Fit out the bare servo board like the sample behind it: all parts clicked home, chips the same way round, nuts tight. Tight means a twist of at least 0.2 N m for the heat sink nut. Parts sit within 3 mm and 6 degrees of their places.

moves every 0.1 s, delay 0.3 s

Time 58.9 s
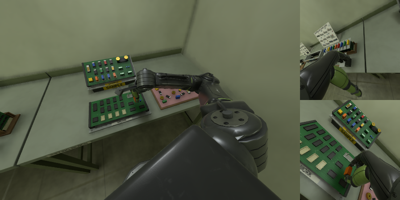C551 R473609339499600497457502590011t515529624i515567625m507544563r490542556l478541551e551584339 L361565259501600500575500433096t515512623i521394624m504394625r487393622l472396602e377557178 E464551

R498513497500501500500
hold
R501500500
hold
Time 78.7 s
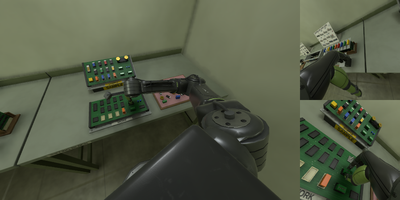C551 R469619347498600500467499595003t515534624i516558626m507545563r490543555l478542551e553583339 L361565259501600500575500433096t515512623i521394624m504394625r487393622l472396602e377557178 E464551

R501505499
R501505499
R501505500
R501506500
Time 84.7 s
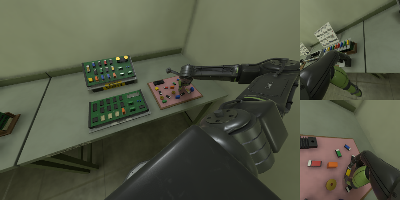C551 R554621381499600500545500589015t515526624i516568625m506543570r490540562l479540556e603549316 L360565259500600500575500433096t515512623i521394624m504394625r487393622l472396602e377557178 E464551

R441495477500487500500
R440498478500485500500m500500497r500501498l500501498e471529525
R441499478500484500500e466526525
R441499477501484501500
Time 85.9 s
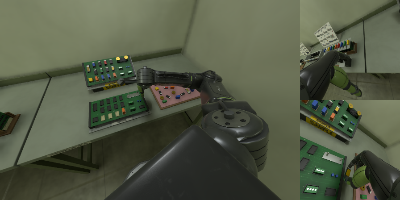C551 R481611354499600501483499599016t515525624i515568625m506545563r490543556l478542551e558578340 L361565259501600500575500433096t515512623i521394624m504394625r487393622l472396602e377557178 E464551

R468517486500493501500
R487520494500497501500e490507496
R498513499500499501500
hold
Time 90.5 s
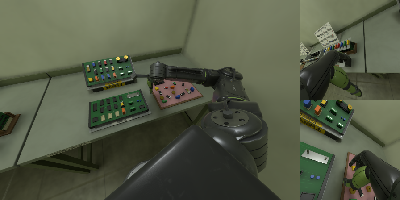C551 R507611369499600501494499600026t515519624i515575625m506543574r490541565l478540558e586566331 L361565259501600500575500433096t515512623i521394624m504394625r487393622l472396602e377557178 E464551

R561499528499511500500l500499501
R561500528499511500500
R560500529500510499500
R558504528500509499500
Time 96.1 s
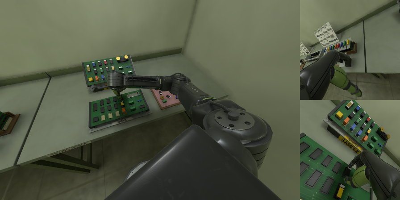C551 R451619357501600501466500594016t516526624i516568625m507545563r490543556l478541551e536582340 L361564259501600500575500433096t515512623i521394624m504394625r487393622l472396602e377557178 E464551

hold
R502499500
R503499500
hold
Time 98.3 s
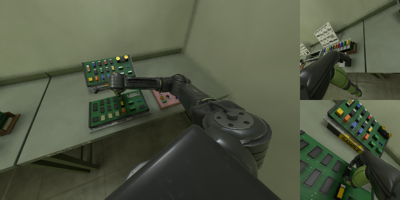C551 R452621358502600500466501594016t516526624i516568625m507545563r490543556l478541551e536583340 L361565259501600500575500433096t515512623i521394624m504394625r487393622l472396602e377557178 E464551

Rt501509498i501492498
R501499500t500503500i500497500
Rt500499500i500501500
Rt500497500i500503500
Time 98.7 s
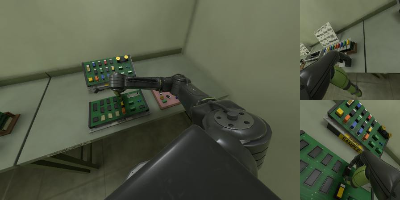C551 R452621358502600500466501594016t516526624i515568625m507545563r490543556l478541551e536583340 L361564259501600500575500433096t515512623i521394624m504394625r487393622l472396602e377557178 E464551

Rt500496500
hold
R501500500m500499503r500499502l500499501
Ri500501500m500499506r500499504l501497503
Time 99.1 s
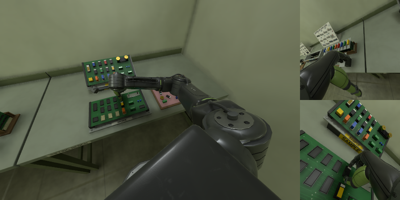C551 R452621358502600500466501594019t516524624i515571625m507545563r490543556l478541551e536583340 L361565259501600500575500433096t515512623i521394624m504394625r487393622l472396602e377557178 E464551

R501499500l501498505
R501497500m500500506r500499506
R501496500m500500505
R501494500m500499505r500499505l500500502
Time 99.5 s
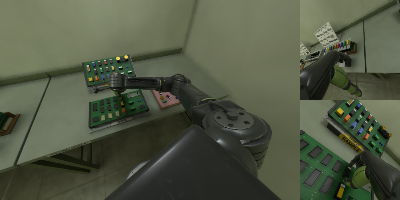C551 R452621358502600500466501594022t515522624i515572625m507544567r490542559l479539553e536583340 L361565259501600500575500433096t515512623i521394624m504394625r487393622l472396602e377557178 E464551

R502492501t500506500i500494500l500500504
R502492501t500502500i500497500l500500503
R502495500t500506499i500494499m500500499r500500499l500500501
Rt500504500i500495500m499500500r499500500l500500501
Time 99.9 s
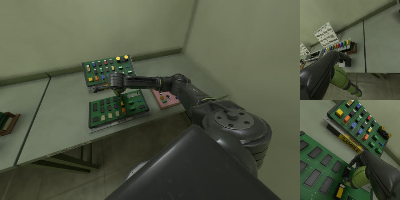C551 R452619358502600500466501594021t515522624i515572625m507544573r490540565l479539557e536582340 L361565259501600500575500433096t515512623i521394624m504394625r487393622l472396602e377557178 E464551

R501500500
R501501500t500503500i500497500m500500501r500500501
R501502500t499504500i500496500
R501504500t499500500i499499500
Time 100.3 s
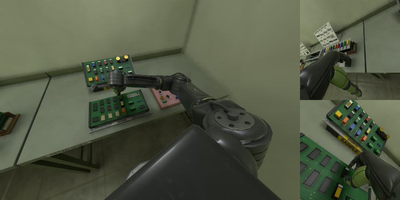C551 R452618358502600500466501594011t516528624i516565625m506543574r490540566l478539560e536582341 L361565259501600500575500433096t515512623i521394624m504394625r487393622l472396602e377557178 E464551

R501506499t500504499i500495499m500500499r500500499l501500499
R501506499t500502500i500498500m500501500r500500499l501500500
R502507499t501504499i501496499l500500499
Rt500507498i501492498m500500498r500500498l500501498
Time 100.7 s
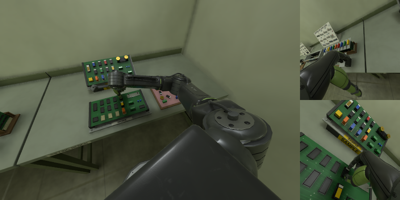C551 R452619358502600500466501594007t515530624i515563625m506543574r490540566l478539560e536583340 L361565259501600500575500433096t515512623i521394624m504394625r487393622l472396602e377557178 E464551

Rt501511497i502489497m500500497r500500497l501500497
Rm500500497r500500497l501501497
Rm500500497r500500497
Rm500500497r500500497l500500498
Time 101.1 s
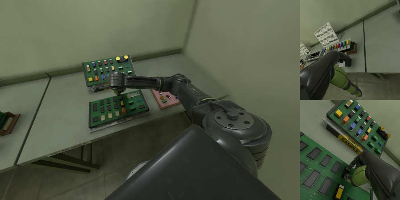C551 R452620359501600501466500594006t515531624i515561625m507544572r490540564l479539558e536583341 L361565259501600500575500433096t515512623i521394624m504394625r487393622l472396602e377557179 E464551

R502501499m500500497r500500497l500500498
R502494499
R504484500m500500497r500501497l500501498
R511477503500502500500t500504499i500494498r500500498
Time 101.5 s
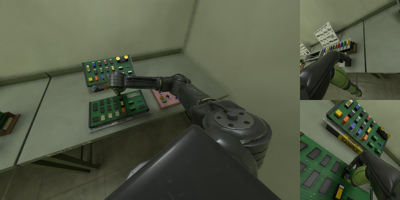C551 R452619359502600500466500594006t515532624i516561625m507544568r490540560l479540555e536583340 L361565259501600500575500433096t515512623i521394624m504394625r487393622l472396602e377557178 E464551

R529480513500505500500t500497500i500503500m499500500r499500500l501500500e522488505
R548487522500509500500t500491502i499509502m500500502r500498503l500500502e540488504
R558493527500511501500t499488502i498513502m500499507r500500506l500499506e548490500
R560497528500513501500t499490502e548492496
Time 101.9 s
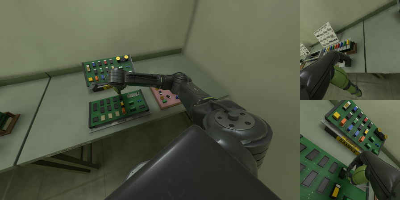C551 R455613360502600500468500595000t516540622i517553623m507544566r490541558l479541553e541579342 L361565259501600500575500433096t515512623i521394624m504394625r487393622l472396602e378557178 E464551

R559498528500514500500i499506501m500500505r500501503e546492493
R559499528499515500500r500500502e542490491
R559499528499516500500r500500502l500500501e540488490
R559499528500517500500e536487489
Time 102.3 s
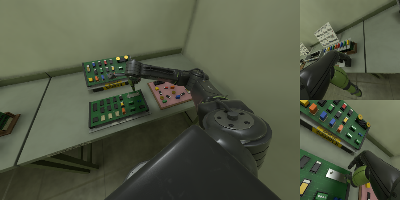C551 R480611371501600500485500599011t515528624i515565625m507543573r490540564l479539558e561575340 L361565259501600500575500433096t515512623i521394624m504394625r487393622l472396602e377557178 E464551

R560499527500517500500e535486487
R559499528500516500500
R559500528500516500500
R559499528501516500500
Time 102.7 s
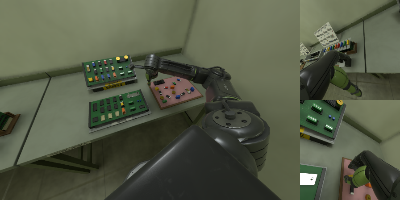C551 R506611384501600499510501600014t515527624i515567626m507544574r490540566l478539559e578569335 L361565259501600500575500433096t515512623i521394624m504394625r487393622l472396602e377557178 E464551

R559499528501515500500
R559499527500514500500
R557504526500512500500
R552508524501510500500
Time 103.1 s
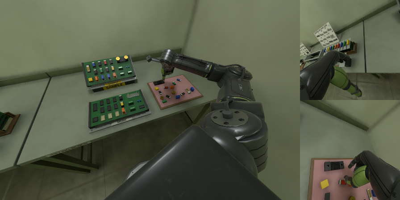C551 R535611398500600499536501593014t515527624i515567626m507544574r490540566l478539560e589564329 L361565259501600500575500433096t515512623i521394624m504394625r487393622l472396602e377557178 E464551

R536515516501507500500
R518519507501504499500
R505513502
hold
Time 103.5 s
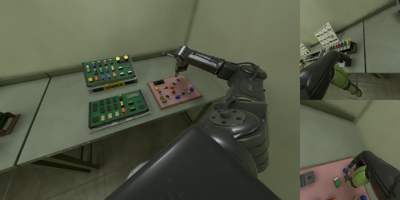C551 R555614407499600499549501587014t515527624i515567626m507544574r490540566l478539560e593562326 L360565259501600500575500433096t515512623i521394624m504394625r487393622l472396602e377557178 E464551

R500499499500500500500
hold
hold
hold
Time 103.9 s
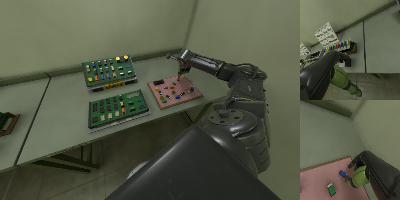C551 R558619409500600499551501586014t515527624i515567626m507544574r490540566l478539560e593563326 L361565259501600500575500433096t515512623i521394624m504394625r487393622l472396602e377557178 E464551

hold
R499498498
R498498498
hold
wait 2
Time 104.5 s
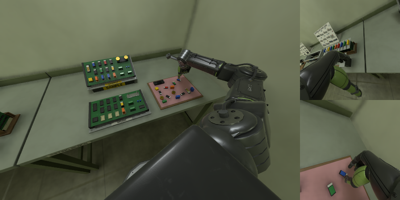C551 R558619408500600499551501586014t515527624i515567626m507544574r490540566l478539560e592563326 L360565259501600500575500433096t515512623i521394624m504394625r487393622l472396602e377557178 E464551

R501507499
R501516498t500502500i500498500
R501519498t501506499i501494499m500500499r500500499l501500499
R501516499t500505500i500495500m500500501r500500501l501500500
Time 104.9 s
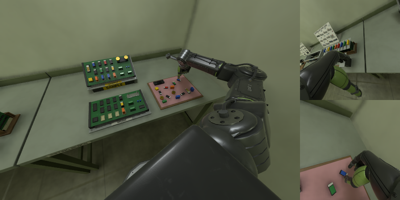C551 R558621408500600499551501586014t515527624i515567626m507544574r490540566l478539560e592563326 L361565259501600500575500433096t515512623i521394624m504394625r487393622l472396602e377557178 E464551

R500510499t500504500i500495500r500500501
R500504499t500503500i500496500
Rt500504500i501495500
Rt500504500i501494500
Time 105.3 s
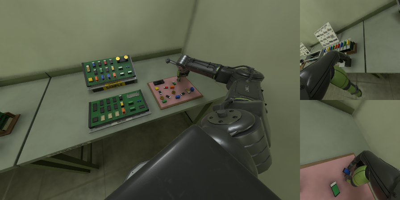C551 R558627408500600499551501586006t515532624i515562625m507543574r490540566l479539559e592565326 L361565259501600500575500433096t515512623i521394624m504394625r487393622l472396602e377557178 E464551

Rt500502499i501496499m500500499r500500499
R499503498t500506498i501492497m500500498r500500498l500500499
R499501498t501510496i502489495m500500497r500500497l500500497
R499490498t501510497m500500497r500500497
